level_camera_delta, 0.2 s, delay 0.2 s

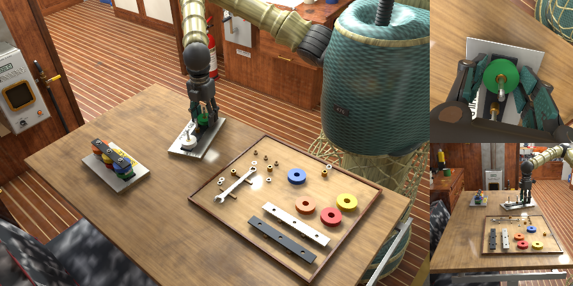R -104 759 1044, 0 100 1, 87 0 -49, 54. Camera 1653, -6 64 76, 100 9 0

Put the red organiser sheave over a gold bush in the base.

R500493500500500500510
